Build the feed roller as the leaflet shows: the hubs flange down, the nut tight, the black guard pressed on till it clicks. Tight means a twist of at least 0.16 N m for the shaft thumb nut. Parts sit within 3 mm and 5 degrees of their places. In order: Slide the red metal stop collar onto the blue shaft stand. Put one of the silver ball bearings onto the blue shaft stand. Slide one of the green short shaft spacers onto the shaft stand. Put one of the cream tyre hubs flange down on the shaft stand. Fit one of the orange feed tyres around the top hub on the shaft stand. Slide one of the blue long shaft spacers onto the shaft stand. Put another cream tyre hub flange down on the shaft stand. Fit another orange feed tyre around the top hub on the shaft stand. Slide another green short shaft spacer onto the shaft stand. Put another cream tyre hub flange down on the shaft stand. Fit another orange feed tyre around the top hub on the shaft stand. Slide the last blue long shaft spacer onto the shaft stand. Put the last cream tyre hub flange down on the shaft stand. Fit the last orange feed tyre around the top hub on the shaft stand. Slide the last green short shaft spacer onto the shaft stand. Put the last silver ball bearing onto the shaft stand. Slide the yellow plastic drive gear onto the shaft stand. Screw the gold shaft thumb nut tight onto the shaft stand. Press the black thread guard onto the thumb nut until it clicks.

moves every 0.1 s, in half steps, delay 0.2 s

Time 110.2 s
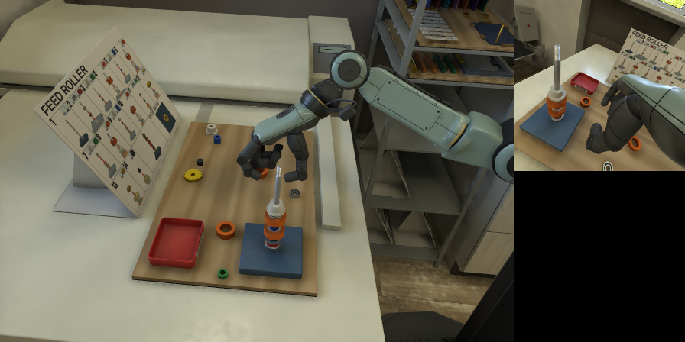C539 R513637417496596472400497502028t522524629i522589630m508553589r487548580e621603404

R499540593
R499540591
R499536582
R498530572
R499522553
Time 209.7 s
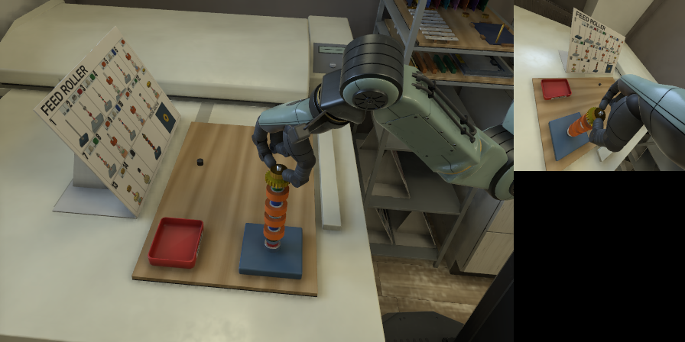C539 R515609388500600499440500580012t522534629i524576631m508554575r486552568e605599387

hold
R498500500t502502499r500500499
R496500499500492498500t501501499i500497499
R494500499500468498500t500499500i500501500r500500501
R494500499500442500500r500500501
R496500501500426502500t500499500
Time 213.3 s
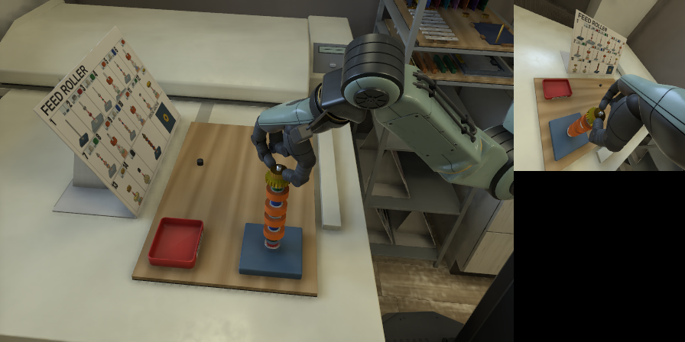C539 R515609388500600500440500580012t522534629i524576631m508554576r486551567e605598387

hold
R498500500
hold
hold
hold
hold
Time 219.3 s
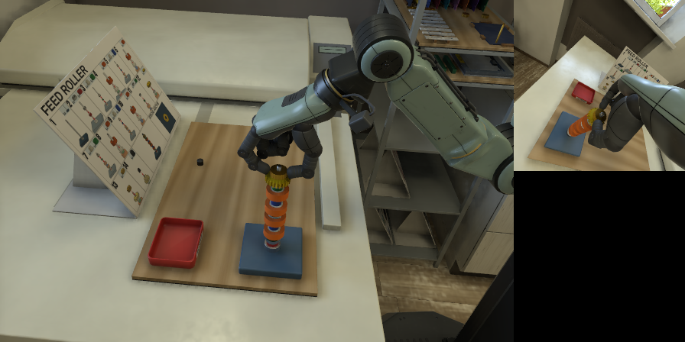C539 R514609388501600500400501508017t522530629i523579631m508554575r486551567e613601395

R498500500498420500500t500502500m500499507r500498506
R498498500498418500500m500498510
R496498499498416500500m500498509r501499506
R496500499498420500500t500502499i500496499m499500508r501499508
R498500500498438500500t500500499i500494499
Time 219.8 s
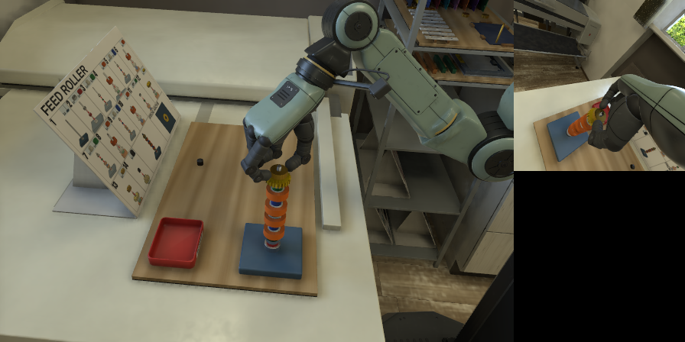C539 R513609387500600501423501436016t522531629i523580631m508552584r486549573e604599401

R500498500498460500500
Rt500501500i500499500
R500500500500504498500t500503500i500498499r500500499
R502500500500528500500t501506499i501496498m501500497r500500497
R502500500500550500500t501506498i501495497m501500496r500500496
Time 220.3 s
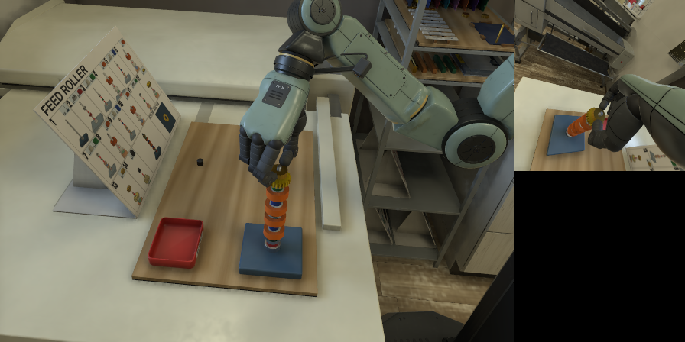C539 R513609387500600500446500416013t522532629i523577631m507552589r487548580e597596404

R502500500500568500500
R502502499500580500500t501506498i501493497m500500496r500500497
R502500499500582500500i501494498m500500496r500500497
R502500499501580502500m500500496r500500497
R500502498501580502500m500500496r500500497
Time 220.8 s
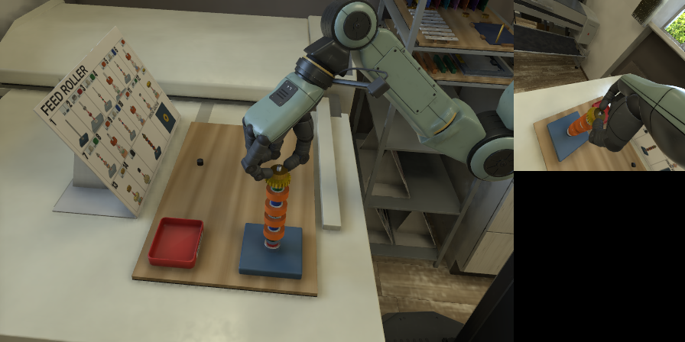C539 R513609388501600499406501465011t522534628i523576630m508552583r487549574e609600399

R500502498502580500500m500500496r500501497
R500502498502580500500
R499502496502580500500m500501497r500501497
R499500496502582500500
R499500498502578500500
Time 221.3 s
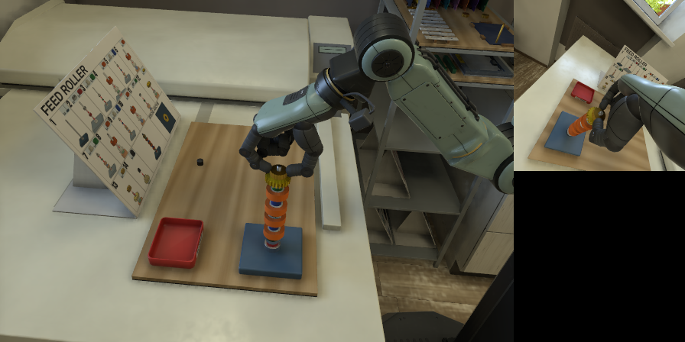C539 R514609388500600499411500546011t521534628i524577631m508553577r487550569e613601393

R499502498502572499500m500501499r499502499
R497502497502550499500
R497500497502522499500
hold
hold
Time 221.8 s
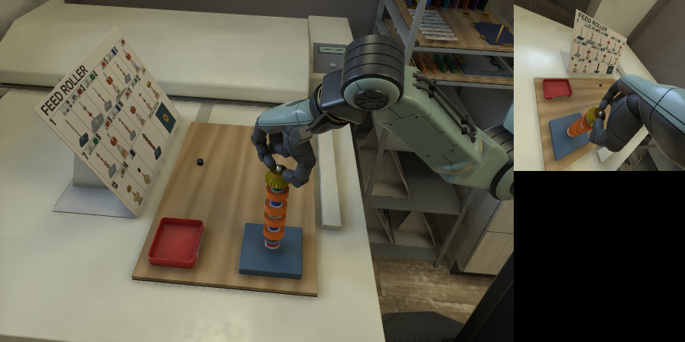C539 R514609388500600500440500580012t521535628i523577631m508554576r486552568e605598387

R498500500500500500500
hold
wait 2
Rt502504499i501494498
R496502499500492500500t500501499i500498499
R496502499500468500500t500499500i500501500
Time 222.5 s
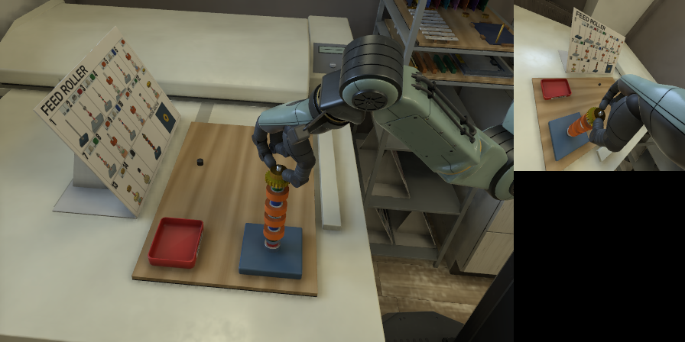C539 R515609388500600500440500580012t521535629i523577631m508554576r486552568e605598387

R494502499500442500500
R496502501500426500500t500499500i500501500
R498500501500420500500t500499500
R499500504500418500500t499498500i500502500
R497500503500420502500i500501500
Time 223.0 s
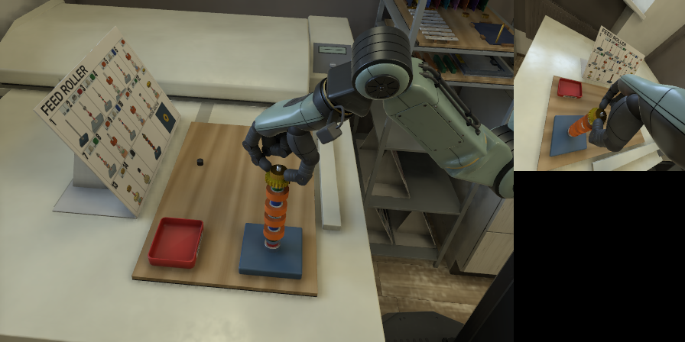C539 R514609388501600500411501545014t522533629i523578631m508554576r486552568e612601392

R498500501498420501500
R498500500498420501500
R496500499498420501500
R496500499498418500500
R498500501498416500500
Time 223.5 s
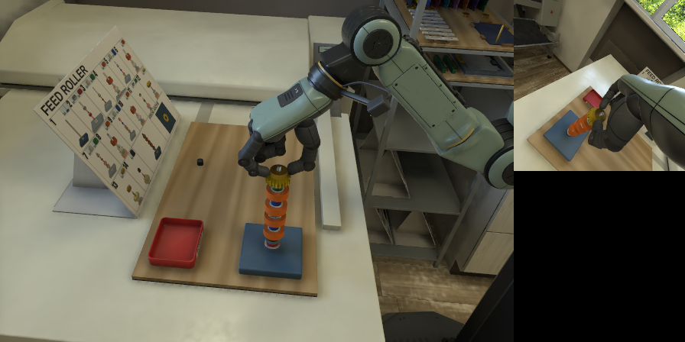C539 R513609388500600501404500471017t521531629i523579631m508554576r486552568e610601398

R498500501498422500500t501500500i500497500m499498514r501497512
R498498500498438500500i501494500
R499498498500458500500
Ri500497500
R502500500499506498500t500503499i500498498
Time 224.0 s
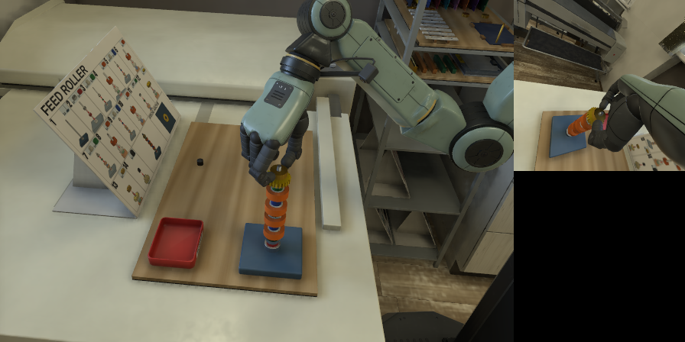C539 R513609387500600500444500417014t522531629i524576631m508552588r487549579e598596403

R501500502499528498500t500505498i501496497m501500497r500500497
R501500502500548500500t500507498i501495497m501500496
R502500500502568500500r500500496
R502500499502580500500m500500496r500500496
R502500499500582502500m500500496
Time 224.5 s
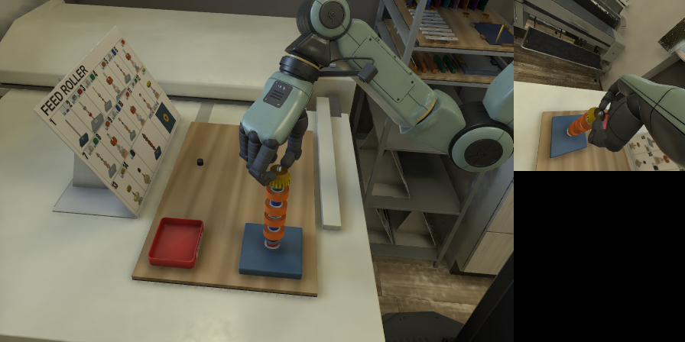C539 R513609388501600500427500432012t522533629i524576631m508552586r487549577e604599401

R500500498500580502500t501504498m500500496r500500497
R500500498502580500500i501494497m500500496r500500497
R500500498502578500500
R500500498502578500500m500500496r500501497
R500500498502580500500
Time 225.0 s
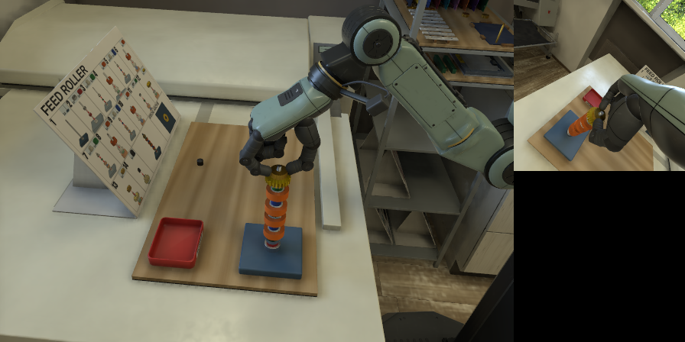C539 R514609388501600499400501503011t522534629i524576631m508552581r487549572e614601395

R499500498502582500500i501494498m500501497r500501497
R499500496502578499500
R499500496502570499500m500502498r499501498
R499500498500550498500
R497500497500522498500
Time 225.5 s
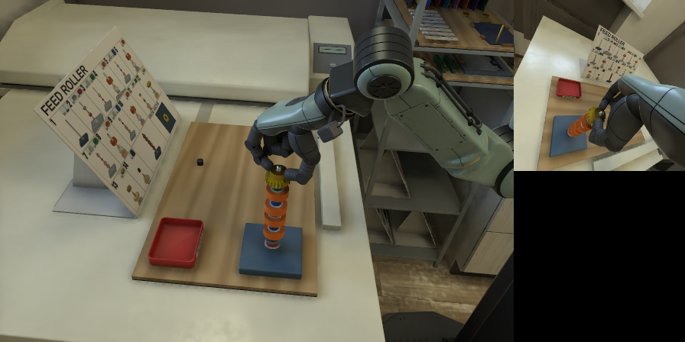C539 R514609388500600499428500570011t522534629i523576631m508553576r487550568e607599388

hold
hold
R500500500500500500500
hold
R498500500
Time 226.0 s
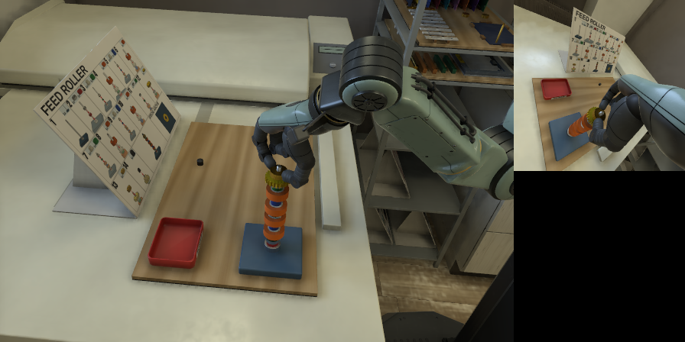C539 R514609388500600500441500581012t522534629i523576631m508555575r486551567e606599387

hold
R500500500
hold
hold
hold
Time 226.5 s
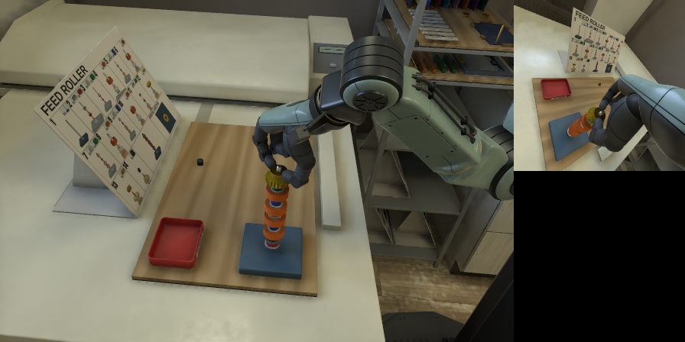C539 R515609388499600500441500581012t522534629i523576631m508555575r486551567e606599387

R498500500500498500500t501503499r500501500
R496500499500492498500t500501499i500497499
R496500499500468498500t500499500i500501500r500499500
R494500499500442500500r500499500
R496500501500426500500t500499500
R498502501500420500500t500499500i500501500
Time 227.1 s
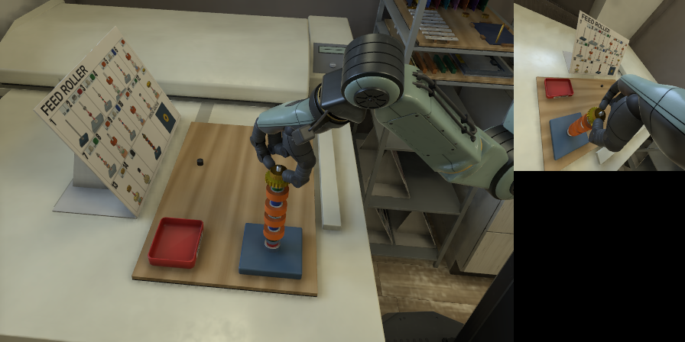C539 R514609388501600500428501569014t522533629i523578631m508555575r486551567e609600389

R500502502500420502500t500498500i500502500
R499500504498420501500
R498500501498420501500t499499499
R496500499498420501500
R498500500498422500500
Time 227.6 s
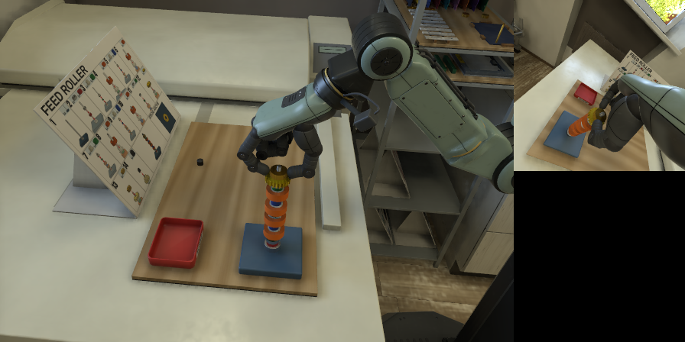C539 R514609388501600501400501500017t522531629i523580631m508555575r486550567e613601396

R498500500498420500500
R498500500498416500500
R498500500498420500500i500496499m500498514r501498512
R498500500498438500500t501500500i500494499
R500500500500460498500
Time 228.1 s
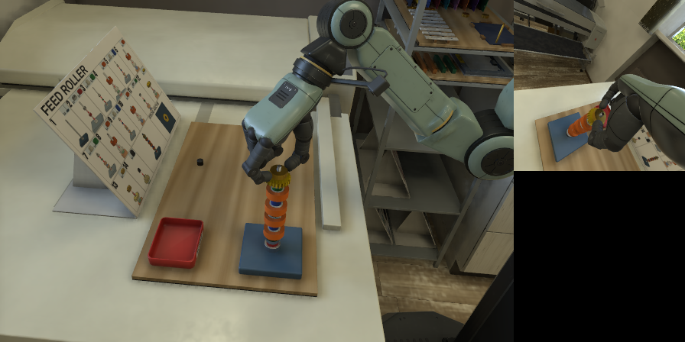C539 R513609387499600500433500425017t522531628i523579631m508553578r486550570e602597402

R502500500500482498500i500499500
R502500500499504498500t500502500i501498499
R502500500498528500500t500505499i501496498m500500497r500500497
R504500501500550500500t500506498i501494497m500500496
R504500501500568500500r500500496
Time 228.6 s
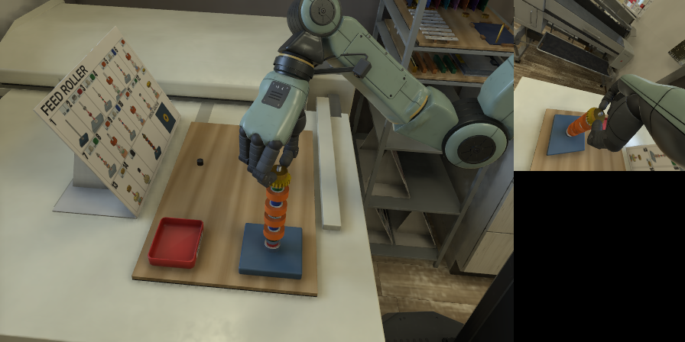C539 R513609387500600500440500420013t522532628i524576631m508553589r487548579e599596403

R502502499500580500500t501505498i501493497m500500496r500500497
R502500499502584500500t501504499m500500496r500500497
R502500499502582500500m500500496r500500497
R500502498501580502500m500500496r500500497
R501502496501578502500t501504498m500500496r500501497
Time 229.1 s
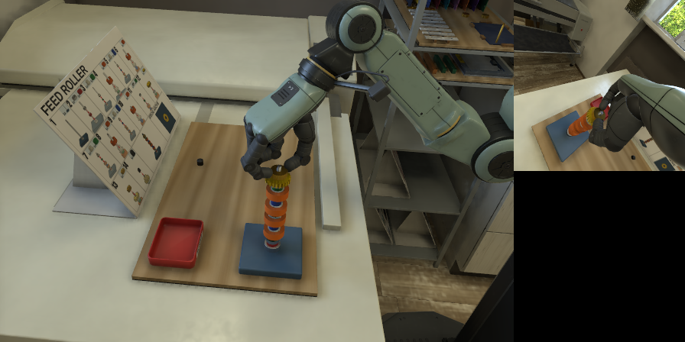C539 R513609388501600500404501473011t522534629i524576631m508553582r487549574e612601397

R501502496502578500500r500501497
R501502496502580500500m500501497r500501497
R499502496502582500500
R499502496502578499500m500501498r499501498
R499502496502572499500
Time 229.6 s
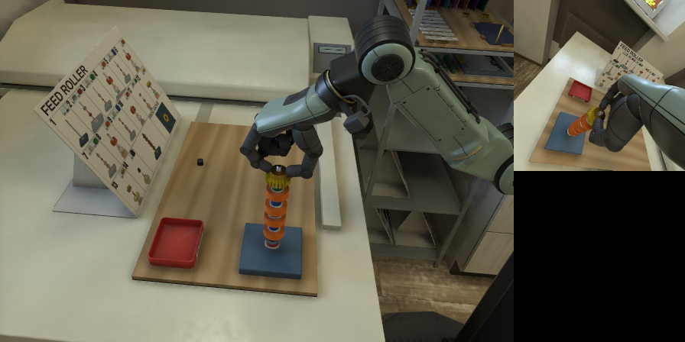C539 R514609388500600499415500553012t521534629i523576631m508553577r487550569e611601391

R497500495502550500500
R497500497502522500500r500501500
hold
hold
R498500500500500500500
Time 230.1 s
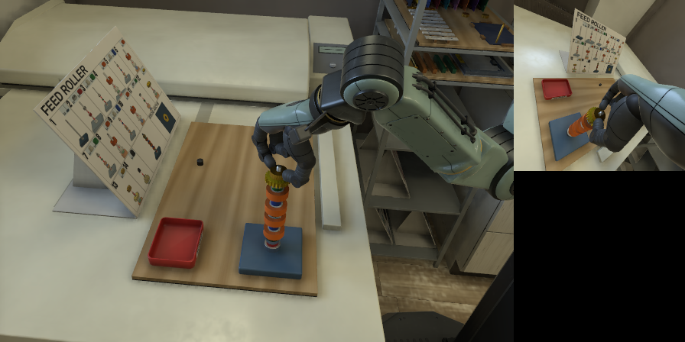C539 R515609388499600500440500580012t521534629i523576631m508554576r486551568e605599387

hold
hold
hold
Ri501494498
R497502497500494498500t500501499i500498499
R494502499500468498500t500499500i500501500
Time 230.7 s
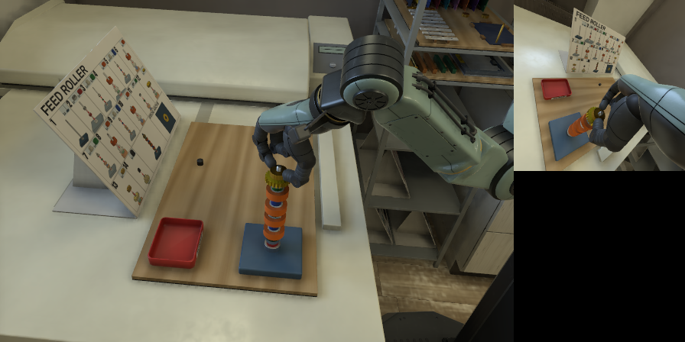C539 R515609388500600500440500580012t521534629i523576631m508554576r486551568e606599387

R494502499500442500500
R496502501500426500500t500499500
R498500501500420500500t500499500i500501500
R498500501500418502500t500498500i500502500
R498500501500418502500
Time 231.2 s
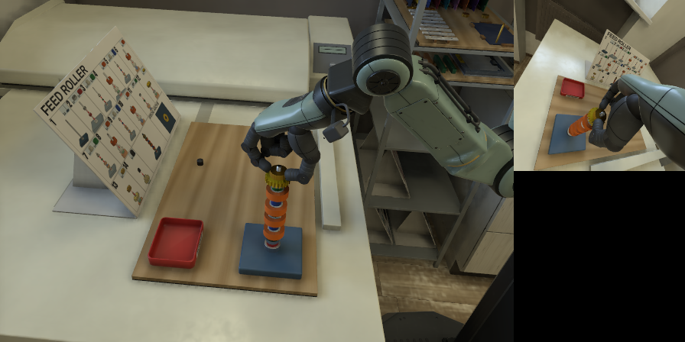C539 R514609388501600500408501538014t522532629i523578631m508554576r486551568e612601392

R498500501498420501500t499499500
R498500501498420501500
R498500500498420501500
R496500499498420500500
R496500499498416500500
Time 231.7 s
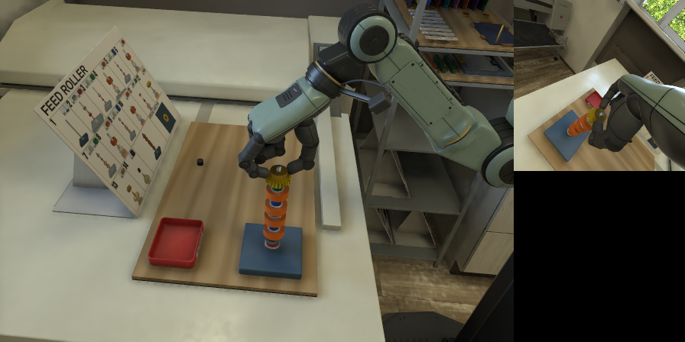C539 R513609388500600501407500463017t521531629i523580631m508554576r486551568e610601399

R498498500498422500500t501500500i500497500m499499514r501497512
R498498500498438500500i500494500
R498498500498458500500r500498510
Ri501494500
R502500500500506500500t500503499i500498498
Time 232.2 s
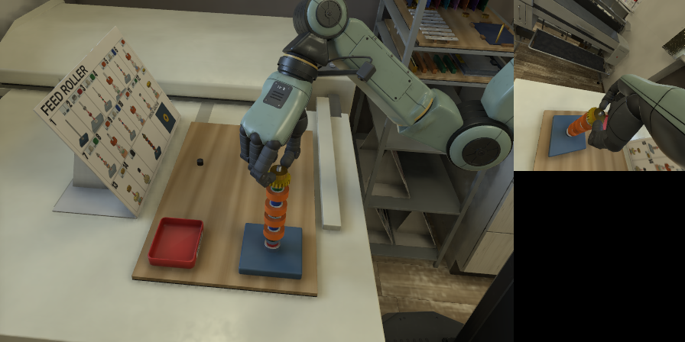C539 R513609387500600500447500415014t522531629i523576631m508552589r487548579e597596404

R502500500500528500500t501505498i501497497m500500497r500501497
R504500501500548500500t501507498i501495497m500500496r500500496
R502500500500568500500t501505498
R502500499500582500500i501494497m500500496r500500497
R502500499502584500500m501500496r500500497
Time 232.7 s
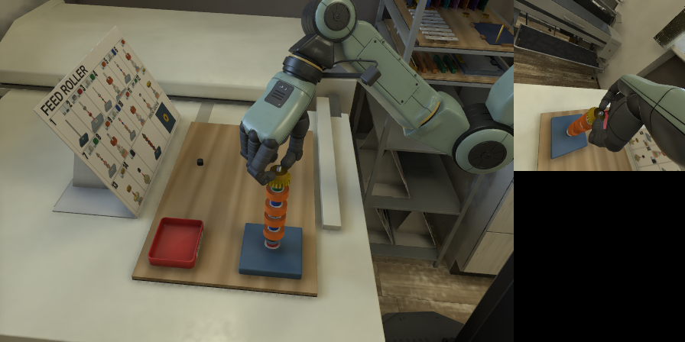C539 R513609388501600500417500444011t522534628i524576631m508553586r486548576e604599401

R502500499502580500500r500500497
R500500498501580502500m500500496r500501497
R500500498501580502500m500500496r500501497
R501500496502580500500
R499500496502580500500i501494498m500500497r500501497
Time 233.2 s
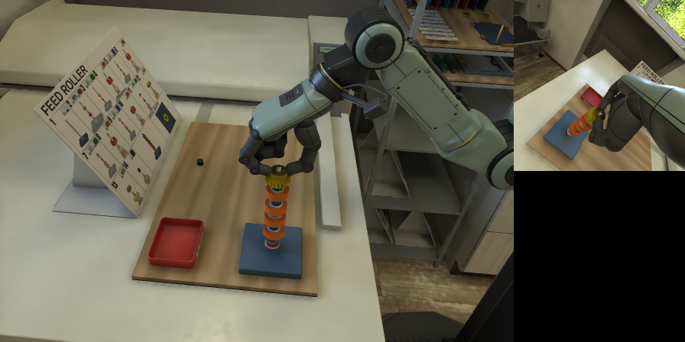C539 R514609388500600499400500510011t522534628i524576631m508553580r486549572e614602395

R499500496502580500500
R499500496502578500500m500501498r500501498
R499500498502572500500r500501498
R497500497500550498500
R497500497500522498500
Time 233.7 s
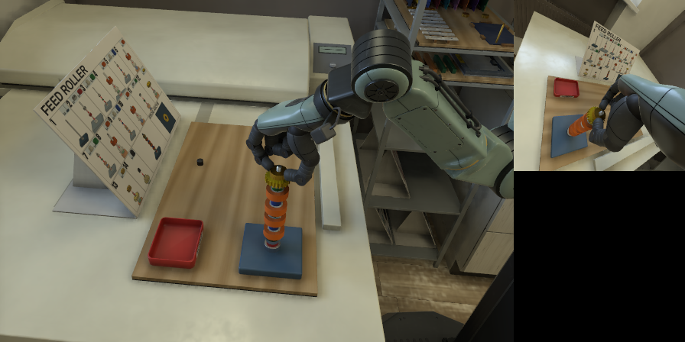C539 R515609388499600500433500574011t522535628i524577631m508554576r486551568e608599388

hold
hold
R500500500500500500500
hold
hold
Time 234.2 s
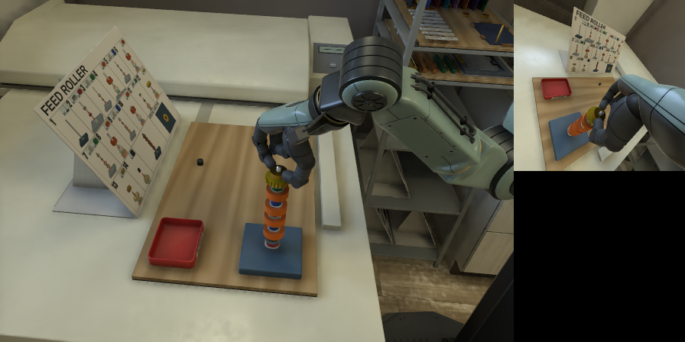C539 R515609388500600499441500580011t522535628i524577631m508554576r486551567e606599387

R498500500
R500500500
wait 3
R498500500t501502499
R494500499500492500500t500501500i500497499
R494500499500468500500t500499500i500501500
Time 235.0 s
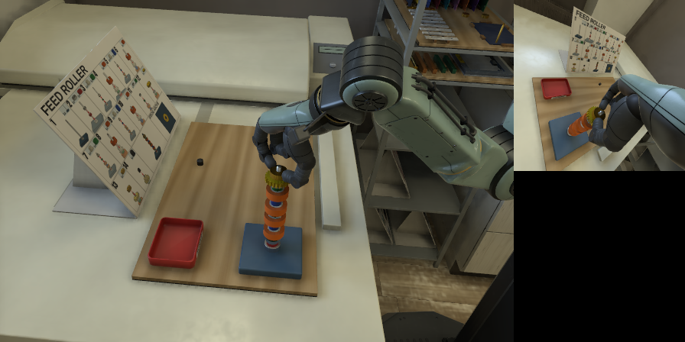C539 R515609388500600499440500580011t522535628i524577631m508554576r486551567e606599387

R494500499500442500500
R496502501500426500500i500501500
R498502501500420500500t500499500
R500500502500420502500t500498500i500502500
R497500503500420502500
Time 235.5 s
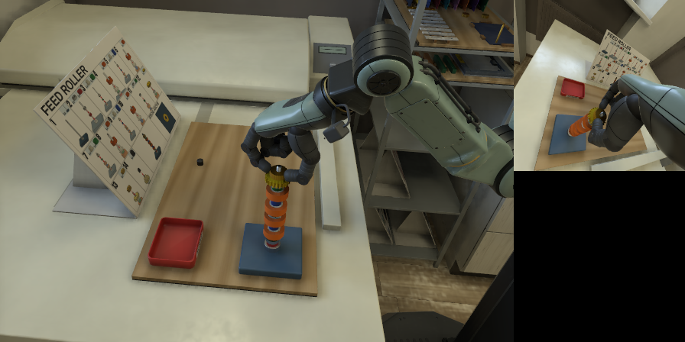C539 R514609387501600500405501531014t523532629i523578631m508554576r486551567e612601392

R497500503498420500500t499499499
R498500501498420500500
R498500500498422501500
R499500498498420501500
R498500500498416500500
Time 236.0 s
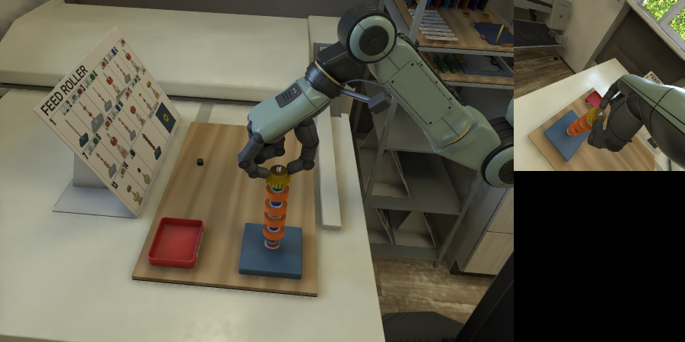C539 R513609388500600501407500464017t522531628i523580631m508554576r486551567e610601398

R498500500499420498500t500499500i500496499m500499513r500497513
R498500500499438498500t500499501i500494500
R498500500498460500500i500494500
Ri500499500
R504500501500504498500t500502499i500499498r500500499
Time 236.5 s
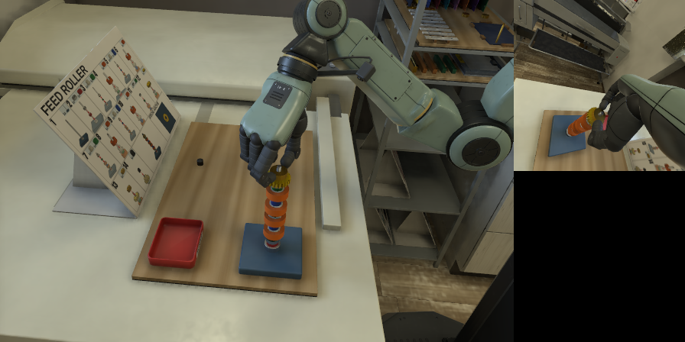C539 R512609387500600500446500416015t522530629i523576631m508552589r486548580e598596403

R504500501500528498500t501505498i501497497m500500497r500500497
R501500502500550500500t501506498i501494497m500500496r500500496
R502500500500568502500r500500496
R502500499500580500500t500504499i501494498m500500496r500500496
R502500499500584500500m500500496r500500497
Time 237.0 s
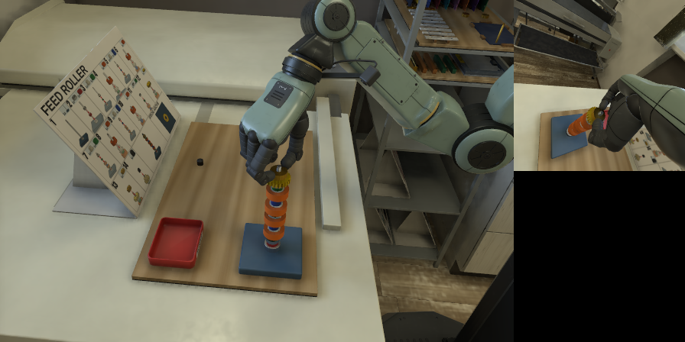C539 R513609388500600500422500437012t522533628i524576630m508553586r486548576e605599401

R502500499501582502500i501493498m500500496r500501497
R500500498501580502500m500500496r500501497
R500502498502578500500
R500502498502578500500m500500497r500501497
R500502498502580500500m500500497r500501497
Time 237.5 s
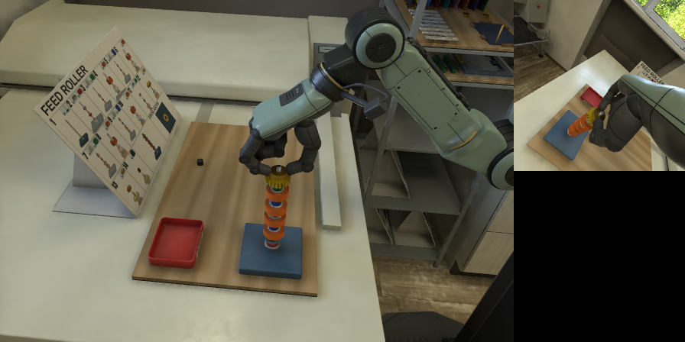C539 R514609388501600499400501510011t521534629i523576631m508553580r486549571e614601395

R501502496502582500500
R499500496502578500500i501494497m500501498r500501498
R499500496502572499500
R499502498502550499500
R497500497502522499500
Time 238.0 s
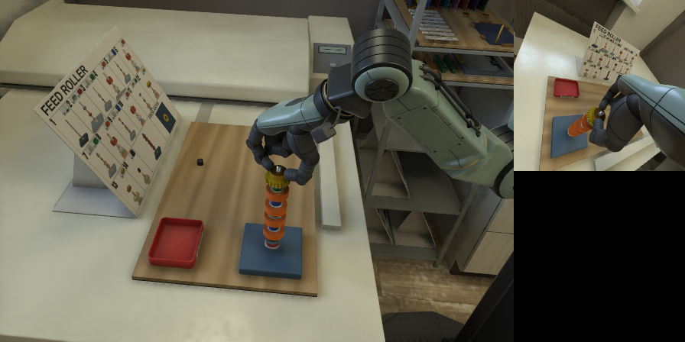C539 R514609388500600499433500574012t521534629i523577631m508554576r486551568e607599388

hold
R498500500500500500500
hold
Rt502502499r500501500
Rt501501499i500497499
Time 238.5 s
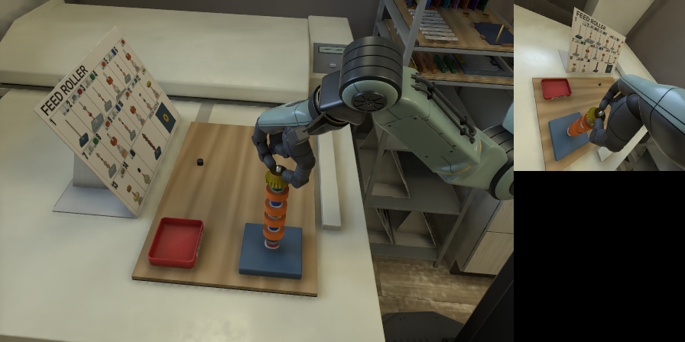C539 R514609388500600500440500580012t521534629i523577631m508554576r486551567e605599387

Rt499500500i500499500r500499500
R496502499500480500500t500499500i500501500r500499500
R496502499500450500500t500499500
R498502501500430500500t501499500i500501500
R497500503500422500500t501498500i500501500
R498500501500420500500t500498500
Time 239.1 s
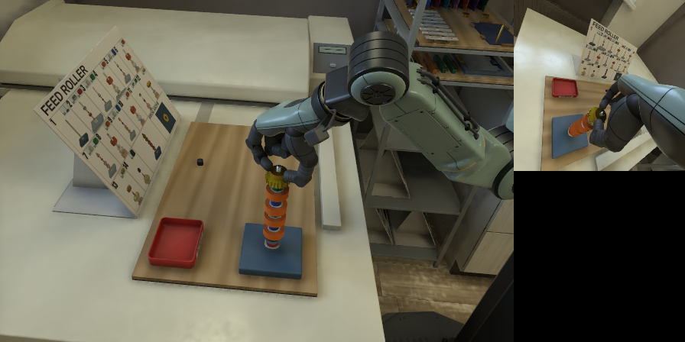C539 R514609388500600500418500557014t521533629i523578631m508554576r486551567e610600390

R498500501498420501500
R498500501498420501500
R498500501500420502500
R498500500498420500500
R498500500498420500500
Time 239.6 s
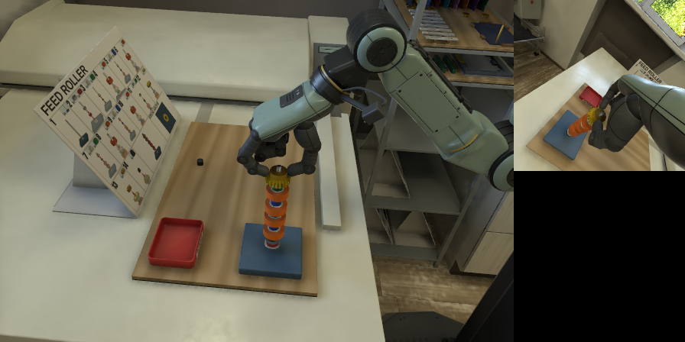C539 R513609388500600501401500484017t521531629i523579631m508554576r486551567e613601397

R496500499498418500500
R498500500498418500500t501502500i500498499m500499514r500498512
R498498500498430500500t501500500i501494499
R498500500498450500500
R500500500498474500500t500501500i500499500
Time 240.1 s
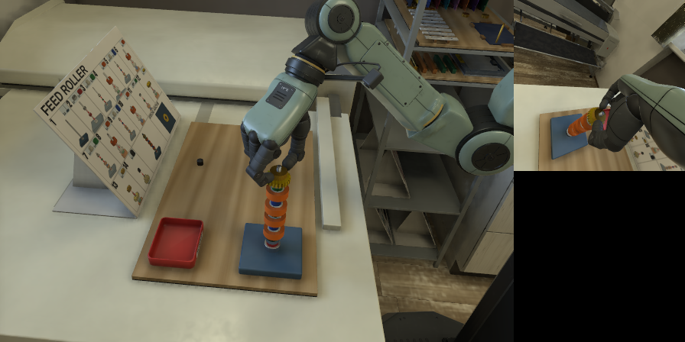C539 R513609387500600500438500421014t522531629i523577631m508552587r486548576e600597403

R502498500500494498500t500504499i500499499m500500499
R502500500500518498500t500506498i500497498m500499496r500500497
R502500500500542500500t500506497i501495497
R502500500500562500500t501505498m500500496r500500496
R502500499500578500500t501505499i501493498m500500496r500500497
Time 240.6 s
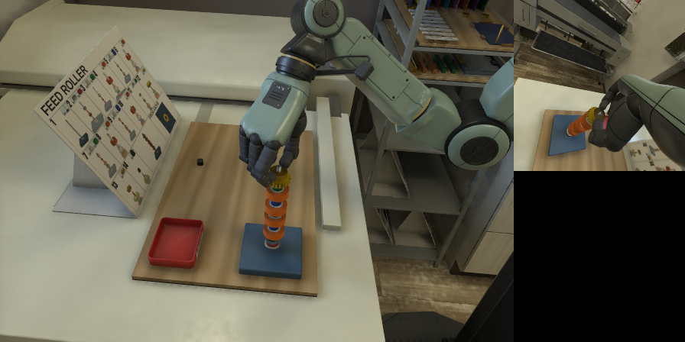C539 R513610388500600500435500424011t522534628i523576630m508552587r486549577e601597403

R502500499500584502500m500500496r500500497
R502500499501582502500t501505498m500500496r500500497
R502500499502580500500m500500496r500501497
R500500498502578500500
R500502498502578500500i501494497m500500496r500501497
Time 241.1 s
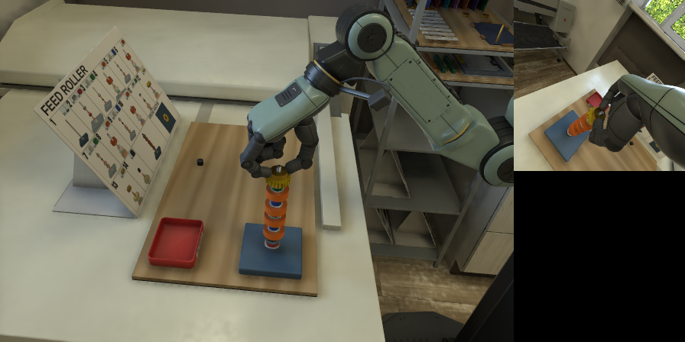C539 R513609388501600500401501489011t522534629i523576631m508552581r486549572e613601397

R500502498502580500500
R501500496502582500500m500501498r500501497
R499500496502580500500
R499502496502574500500m500502499r500501498
R499500498502560500500
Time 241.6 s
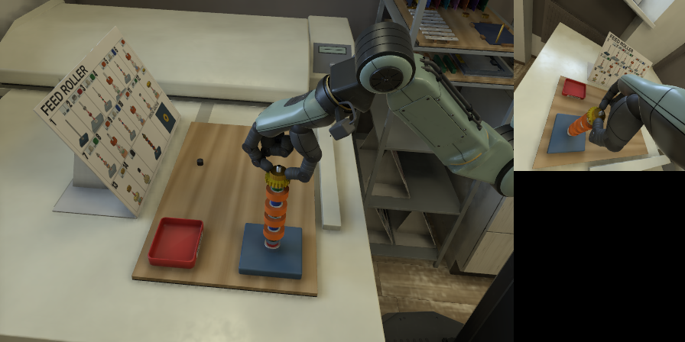C539 R514610388500600499420500560011t522534629i523576631m508553577r486551568e610600390

R497500497500534498500
hold
hold
R500500500500500500500
hold
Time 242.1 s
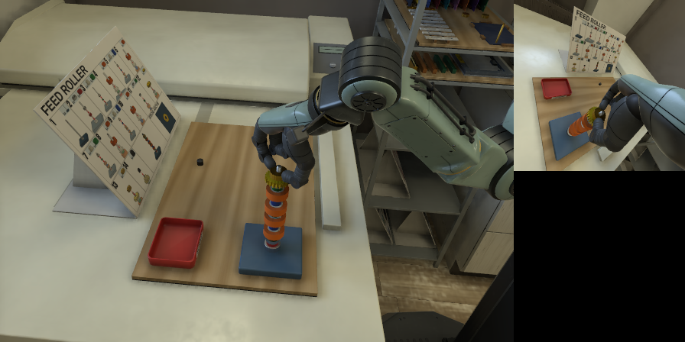C539 R515610388500600499440501580012t521535628i523577631m508554576r486551567e605598387

hold
R498500500
hold
R500500500
hold
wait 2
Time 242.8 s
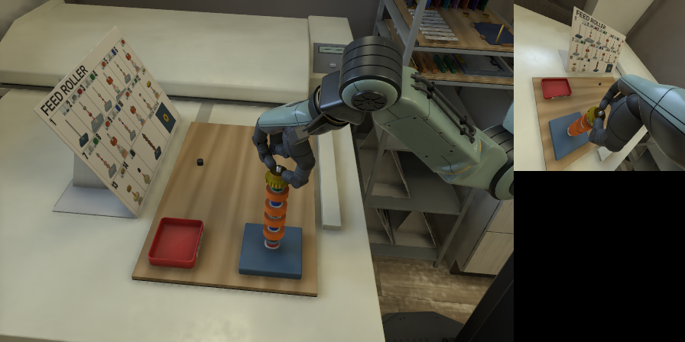C539 R515609388500600499440501580012t522535628i523577631m508554576r486551567e606599387

R498500500t501502499i501496498
R496500499502494500500t500501500i500499500
R494500499502468500500t500499500i500501500
R494502499500442500500
R496502501500426500500t500499500i500501500
R497500503500420500500t500499500
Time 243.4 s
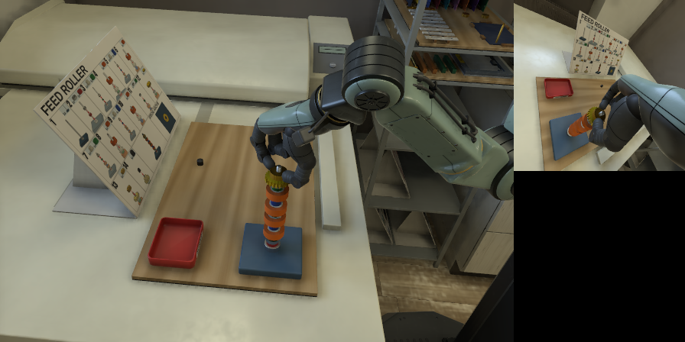C539 R514609388500600500428500569013t522534629i523578631m508554576r486551567e609600389

R499500504498418500500t500498500i500501500
R499502504498420501500t499498499
R498502501498422501500
R498500500498422501500
R498500500498420500500t500501500
